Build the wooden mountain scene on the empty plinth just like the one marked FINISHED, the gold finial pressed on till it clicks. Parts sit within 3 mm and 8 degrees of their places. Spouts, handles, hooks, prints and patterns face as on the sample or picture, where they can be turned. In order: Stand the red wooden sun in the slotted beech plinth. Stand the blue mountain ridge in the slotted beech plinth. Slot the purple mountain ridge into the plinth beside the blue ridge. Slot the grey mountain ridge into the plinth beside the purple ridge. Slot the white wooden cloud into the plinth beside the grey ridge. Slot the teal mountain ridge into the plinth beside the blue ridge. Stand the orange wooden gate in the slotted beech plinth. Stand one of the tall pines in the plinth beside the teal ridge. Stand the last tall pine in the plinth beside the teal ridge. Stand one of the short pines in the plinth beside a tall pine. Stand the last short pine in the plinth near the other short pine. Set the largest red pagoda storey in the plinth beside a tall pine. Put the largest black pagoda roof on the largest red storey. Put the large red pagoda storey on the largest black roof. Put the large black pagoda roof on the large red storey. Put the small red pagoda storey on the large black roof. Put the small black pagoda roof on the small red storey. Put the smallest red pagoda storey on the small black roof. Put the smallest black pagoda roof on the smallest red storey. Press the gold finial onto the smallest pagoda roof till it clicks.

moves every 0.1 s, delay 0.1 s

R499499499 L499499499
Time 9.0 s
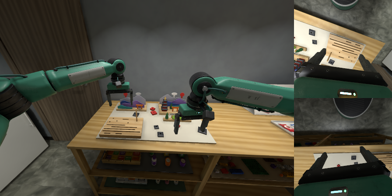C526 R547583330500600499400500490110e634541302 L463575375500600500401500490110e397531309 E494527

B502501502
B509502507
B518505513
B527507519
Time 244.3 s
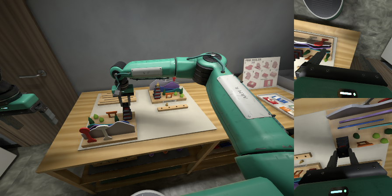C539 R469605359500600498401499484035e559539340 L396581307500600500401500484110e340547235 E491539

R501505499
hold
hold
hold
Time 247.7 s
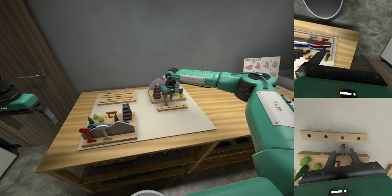C539 R541627395500600498408499462045e606553331 L396581307500600500401500484110e340547235 E491539

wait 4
R500499499
hold
R500499499
hold
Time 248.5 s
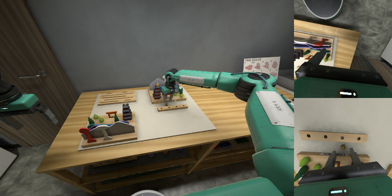C539 R541628395500600499408499462045e606554332 L396581307500600500401500484110e340547235 E491539

hold
R500503499500500500485
R500508499
R501515499500501500500
R501519499
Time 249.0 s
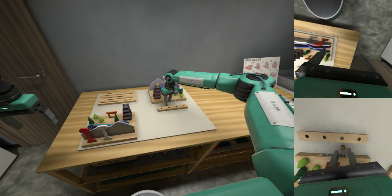C539 R541631394500600498407499462030e606555332 L396581307500600500401500484110e340547235 E491539

R501518499
R501515499
R500511499
R500506499
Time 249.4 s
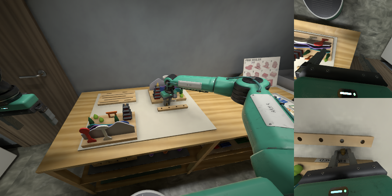C539 R541638394500600498407499463030e605559332 L396581307500600500401500484110e340547235 E491539

R501502499
hold
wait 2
R500500499500500500476
hold
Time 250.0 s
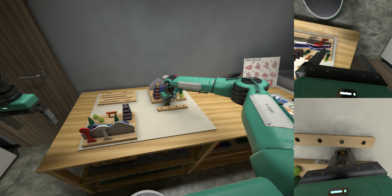C539 R541639394500600498407499463030e605559332 L396581307500600500401500484110e340547235 E491539

hold
R501499500
hold
hold
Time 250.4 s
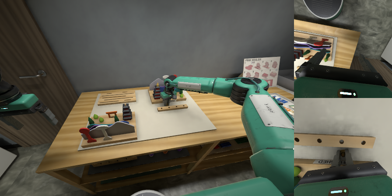C539 R541639395500600498407499463015e605559333 L396581307500600500401500484110e340547235 E491539

hold
R500493498
R498486497
R492476495501501500500
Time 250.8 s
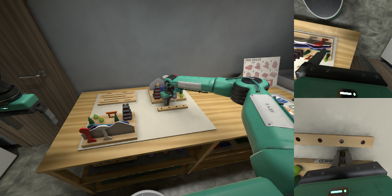C539 R540637394500600498407499463015e605558332 L396581307500600500401500484110e340547235 E491539

R484469491
R475465486500502500500
R468465483499503500500e485482505
R464468481499503500500e481481506
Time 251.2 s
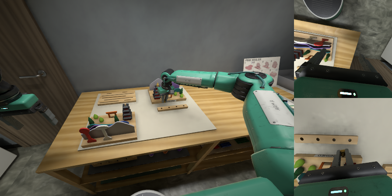C539 R530622389500600499406500466015e602551333 L396581307500600500401500484110e340547235 E491539

R462471480500503501500
R461473480500504501500
R460475479500504500500
R459476478500503500500
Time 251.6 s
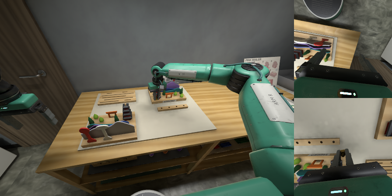C539 R513611381500600499404500471015e593544336 L396581307500600500401500484110e340547235 E491539

R458478477500503500500
R459480478500504500500
R458481478500504500500e466488505
R458484478500504501500e465488504
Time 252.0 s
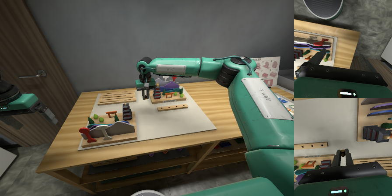C539 R494602371501600499403500476015e580539338 L396581307500600500401500484110e340547235 E491539

R457485477500503501500e465491503
R459488478500503501500e464493502
R463492480500503500500
R469496483500503500500
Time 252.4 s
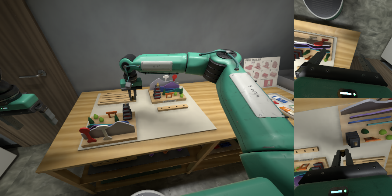C539 R476597362500600499402500481015e565535339 L396581307500600500401500484110e340547235 E491539

R477501486500502501500
R487505492500501501500
R495506496
hold
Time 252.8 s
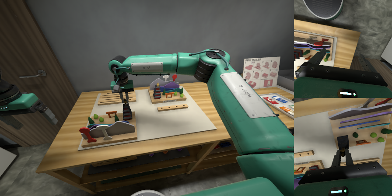C539 R469599359500600499401500483015e559535339 L396581307500600500401500484110e340547236 E491539

hold
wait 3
R502499500
hold
hold
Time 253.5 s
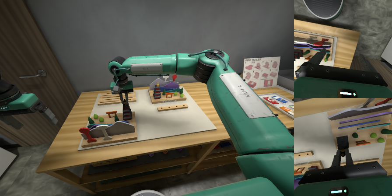C539 R469599359500600499401500483015e559536339 L396581307500600500401500484110e340547235 E491539

hold
R501500499
R501502500
R501503500
R501503499
